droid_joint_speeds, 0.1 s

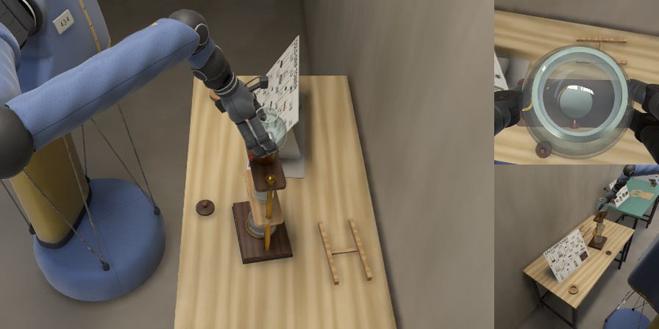R joints 118 55 -107 124 -67 -5 -131, 749 -236 436, 45 18 -87, 35 -94 -1, 92, tips 0 -59 177, 15 56 178, -15 55 178. Torso joints 732. Base. Camera 924 -1182 1421, -15 64 -75, 97 23 1

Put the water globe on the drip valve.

[-0.06, 0.02, -0.02, 0.02, 0.04, -0.07, -0.02, 0.49, 0.000, 0.000, 0.000, 0.000, 0.000, 0.000, 0.000, 0.000, 0.000, 0.000, 0.000, 0.000, 0.00]
